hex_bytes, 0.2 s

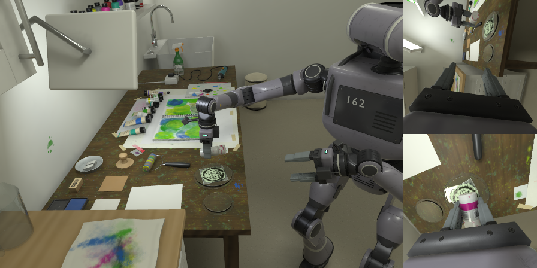R -24 674 1000, -3 100 1, 15 0 99, 36. L 236 577 739, -88 30 37, 28 95 -10, 63. Camera 1547, -4 51 86, 100 8 0

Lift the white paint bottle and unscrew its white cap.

6F16147F37F9770826AE180F82A94678D7BCADF544
